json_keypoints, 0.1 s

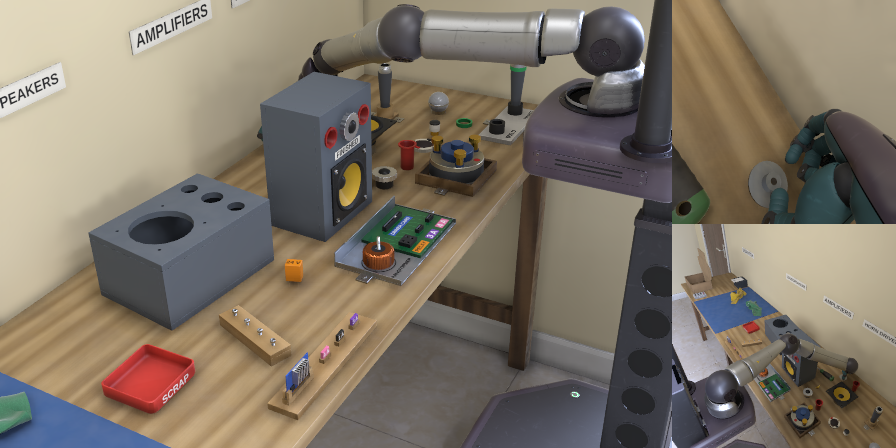R 763 -41 819, 0 0 -100, 87 50 0, 15, tips 18 26 106, 17 68 107, 6 44 75, -10 40 67, -21 39 60. Base. Camera -275 1444 1691, 45 -73 -51, -86 -50 -3
{"arm": {"points": [762.9, -41.4, 938.9, 747.6, -50.1, 819.0, 777.7, -32.7, 818.9], "thumb": [17.5, 25.9, 106.0], "index": [17.4, 67.7, 107.2], "middle": [6.0, 43.6, 74.6], "ring": [-9.8, 39.9, 66.5], "little": [-21.4, 39.1, 60.0]}, "base": [0.0, 0.0, 0.000]}

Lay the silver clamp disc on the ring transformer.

{"arm": {"points": [762.7, -42.0, 918.0, 749.4, -49.6, 798.0, 776.0, -34.2, 798.0], "thumb": [17.5, 30.9, 107.0], "index": [17.4, 63.7, 108.2], "middle": [6.0, 43.7, 74.7], "ring": [-9.8, 40.0, 66.7], "little": [-21.0, 38.4, 59.5]}, "base": [0.0, 0.1, 0.000]}
